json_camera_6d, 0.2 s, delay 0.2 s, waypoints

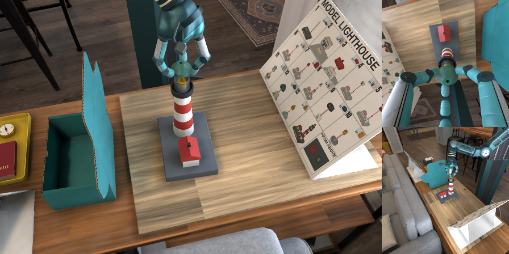R -18 -139 743, 3 61 79, -88 -36 31, 39, tips 0 -24 153, 28 16 153, -23 13 152. Base. Camera 792, -1 -60 -80
{"arm": {"position": [-0.018, -0.139, 0.743], "rotation": [-0.474, 0.706, -0.527, -0.880, -0.359, 0.310], "gripper": 0.039, "thumb": [0.000, -0.024, 0.153], "index": [0.028, 0.016, 0.153], "middle": [-0.023, 0.013, 0.152]}, "base": [0.000, 0.000, 0.000]}

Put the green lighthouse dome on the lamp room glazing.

{"arm": {"position": [-0.017, -0.128, 0.759], "rotation": [-0.474, 0.706, -0.526, -0.880, -0.360, 0.310], "gripper": 0.024, "thumb": [0.000, -0.015, 0.149], "index": [0.015, 0.011, 0.149], "middle": [-0.010, 0.007, 0.147]}, "base": [0.000, 0.000, -0.001]}
